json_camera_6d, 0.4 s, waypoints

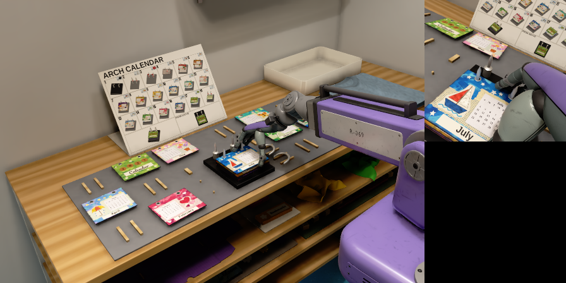R 108 42 1341, -24 93 28, -67 -37 65, 93, tips 15 -10 122, 21 99 121, 4 109 122, -12 109 118, -28 97 101. Base. Camera 785, -6 -86 -51
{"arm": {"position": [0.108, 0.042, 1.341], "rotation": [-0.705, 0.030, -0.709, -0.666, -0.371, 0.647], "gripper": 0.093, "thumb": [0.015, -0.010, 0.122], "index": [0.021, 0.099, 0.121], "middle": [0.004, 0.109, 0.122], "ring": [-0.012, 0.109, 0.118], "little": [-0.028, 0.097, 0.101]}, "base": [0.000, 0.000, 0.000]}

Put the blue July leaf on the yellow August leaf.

{"arm": {"position": [0.109, 0.045, 1.342], "rotation": [-0.706, 0.031, -0.708, -0.666, -0.371, 0.647], "gripper": 0.084, "thumb": [0.014, -0.004, 0.123], "index": [0.020, 0.099, 0.121], "middle": [0.004, 0.100, 0.124], "ring": [-0.012, 0.107, 0.118], "little": [-0.028, 0.097, 0.101]}, "base": [0.000, 0.000, 0.000]}
